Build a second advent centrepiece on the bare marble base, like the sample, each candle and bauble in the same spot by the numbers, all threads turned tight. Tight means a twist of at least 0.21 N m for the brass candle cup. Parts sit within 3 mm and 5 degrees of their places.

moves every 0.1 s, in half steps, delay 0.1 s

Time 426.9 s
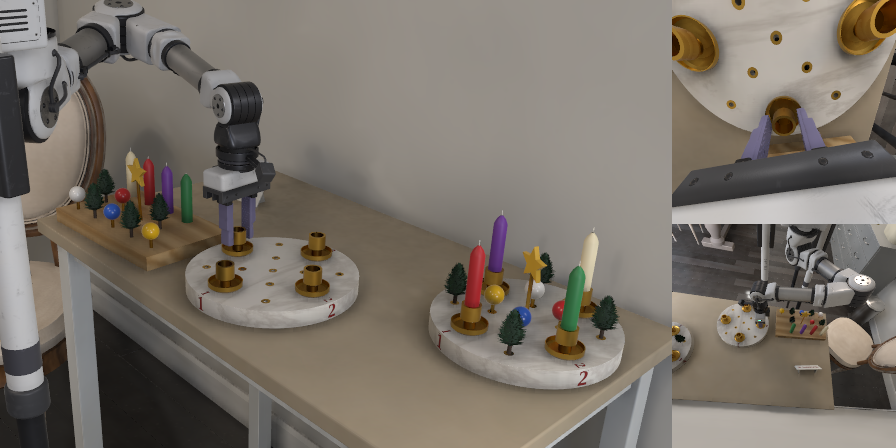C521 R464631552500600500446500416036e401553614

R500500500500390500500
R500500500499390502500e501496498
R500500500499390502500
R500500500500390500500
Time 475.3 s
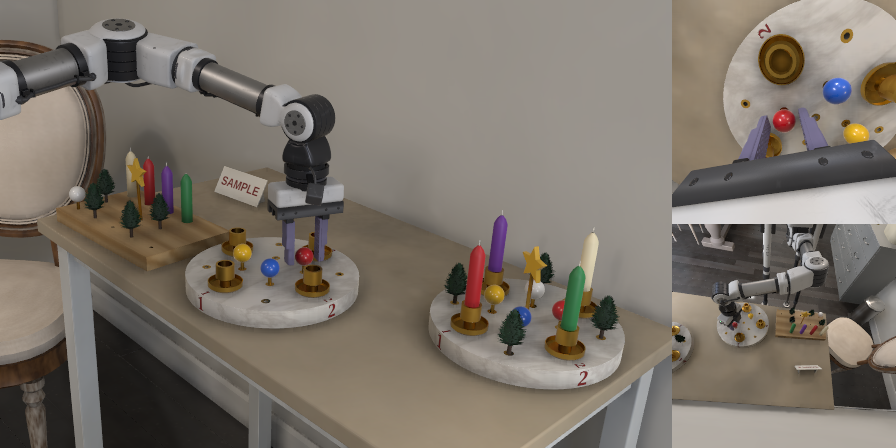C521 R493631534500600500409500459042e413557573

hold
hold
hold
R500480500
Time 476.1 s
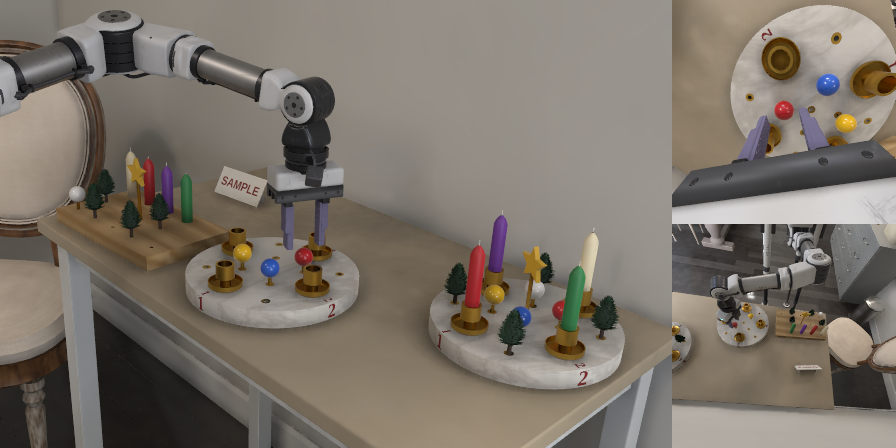C521 R492623535500600500409500459042e411554573

R424466541500506500500
R406476552500506500500
R403480552500506500500
R401482554499508502500
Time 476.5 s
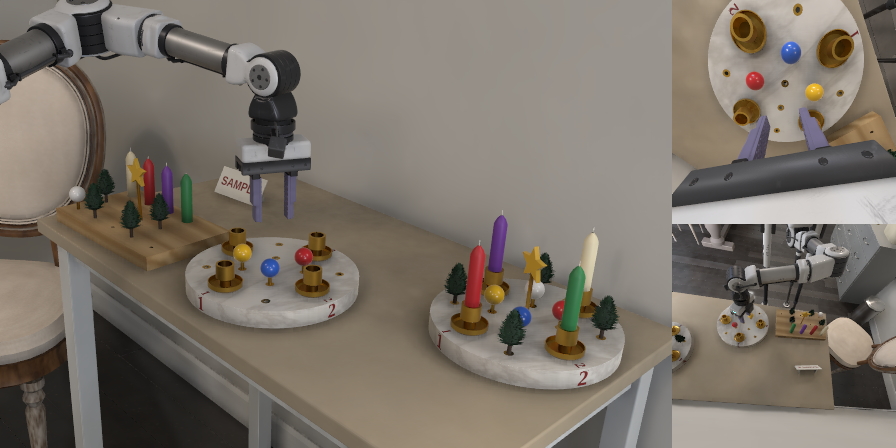C521 R477616543501600501407501463042e397548580

R401480554499508502500
R400482552499508502500
R401482551502508501500
R401482554502508501500
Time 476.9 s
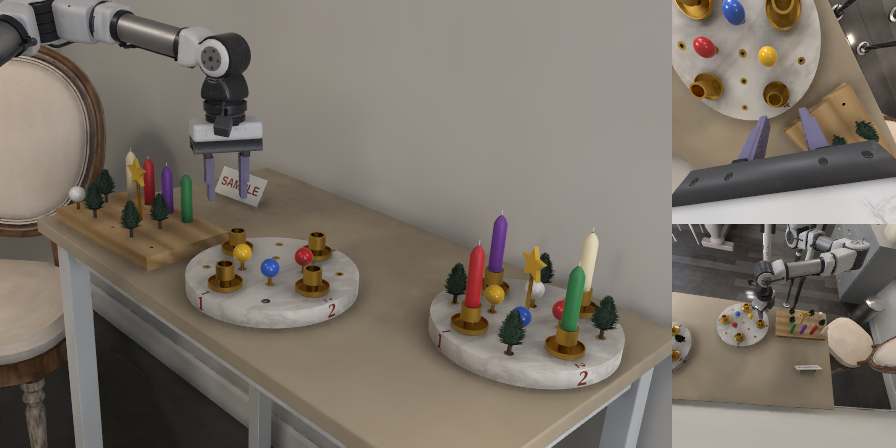C521 R457612554501600500405501468042e375546586

R401480554499508502500
R401480554499508502500
R403482552500508500500
R403482552502508501500
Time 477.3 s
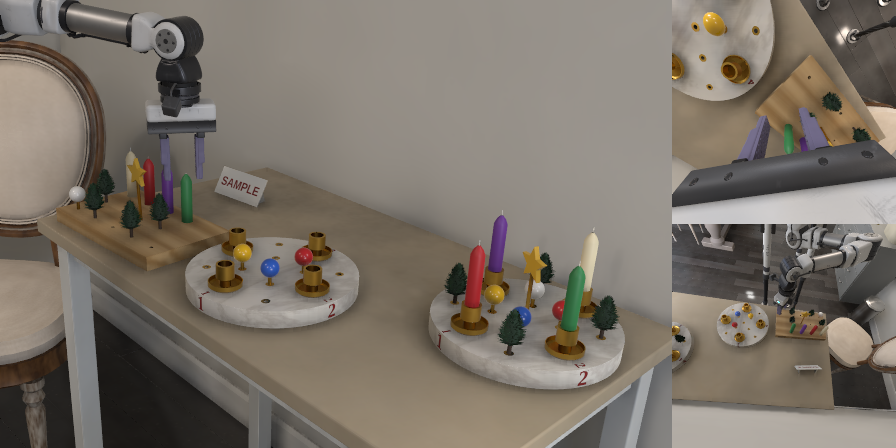C521 R436608565501600500403501474042e351545586

R403482552500510503500
R404482553500510503500
R403480555500508500500
R401480554500508500500
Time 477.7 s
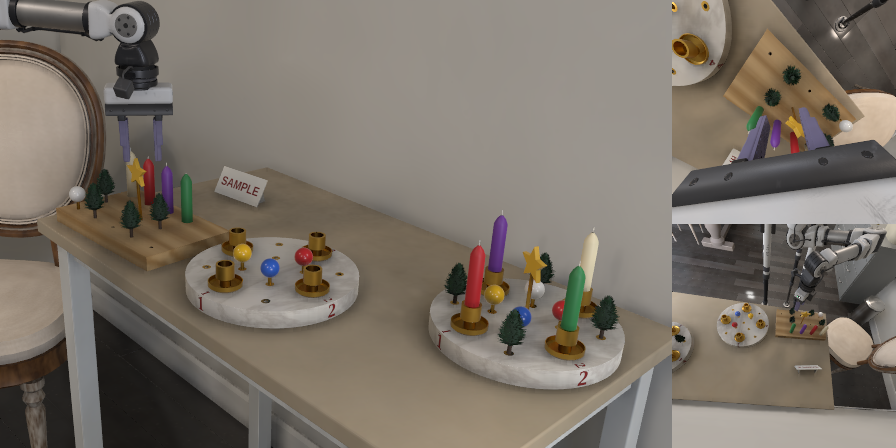C521 R417604576500600500402500481042e329546581

R401482554502508501500
R403484552502508501500
R404492553502508501500
R410516550499506502500
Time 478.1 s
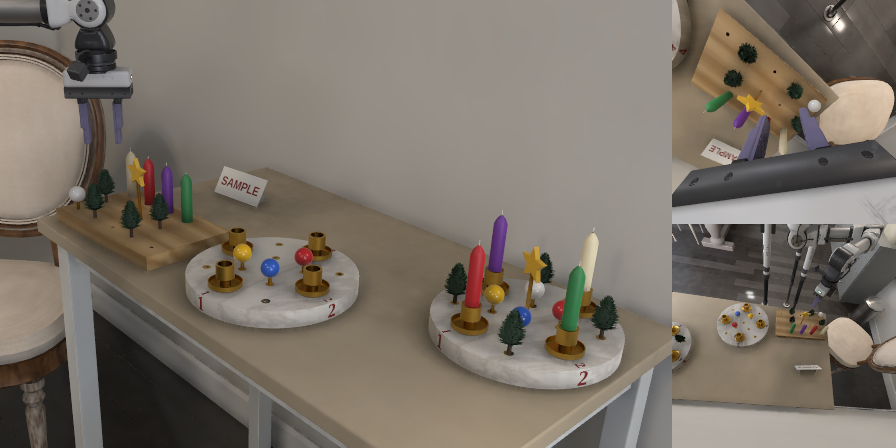C521 R396600586501600500401501486042e309549571

R422546545499506502500
R447576529502506501500
R473592514502506501500
R492584504
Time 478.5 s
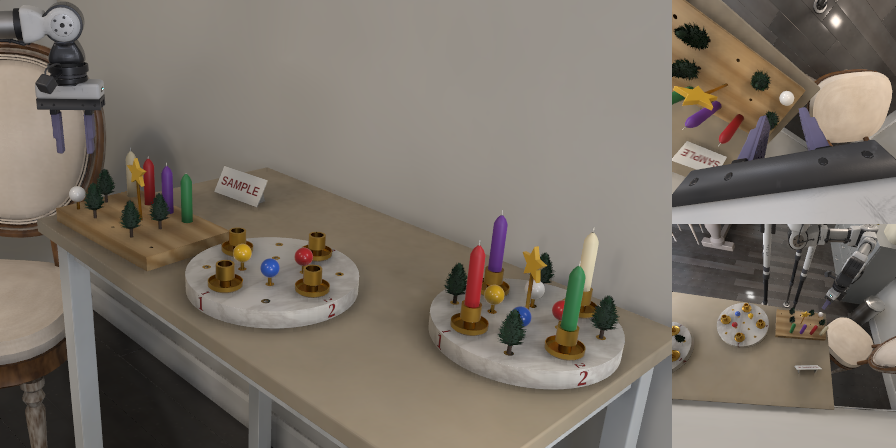C521 R383611594501600500400501491042e298557563

R497562500500502500500
R500532500
hold
hold
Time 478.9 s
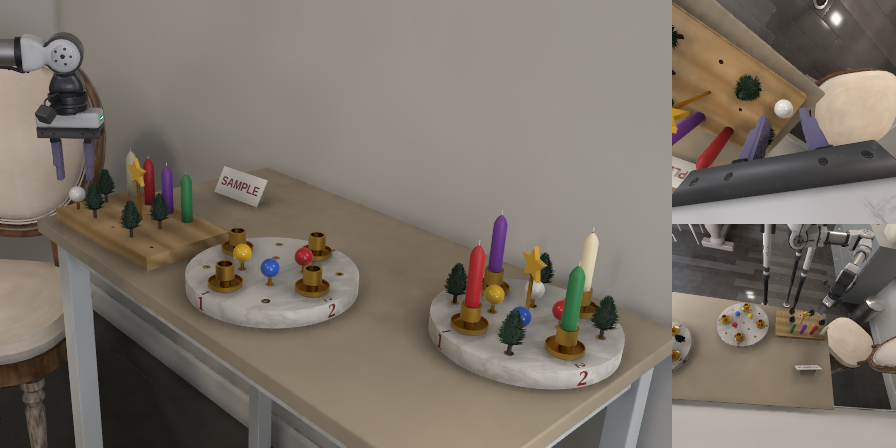C521 R382622594500600500400500492042e297564563

hold
R501520498
R501538498
R501546498
R500540500
